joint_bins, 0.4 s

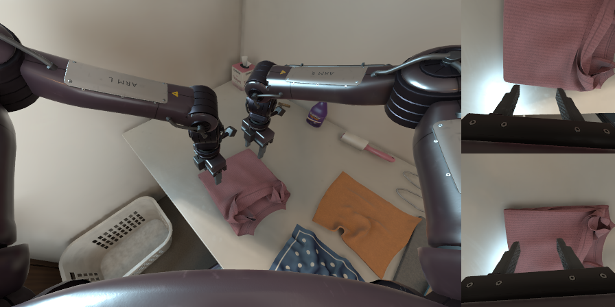R joints 104 17 -116 79 -71 18 26, 547 -88 126, 0 0 -100, -80 -59 0, 61. L joints 114 19 -122 106 -61 15 121, 441 63 126, 0 0 -100, -81 -59 0, 61. Torso joints 707. Base. Head 0 52. Camera 132 0 631, 62 0 -79, 0 -100 0

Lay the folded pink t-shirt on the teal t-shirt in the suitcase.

119 103 123 87 130 138 115 141 123 133 119 109 131 130 105 141 128 128 128 128 128 128
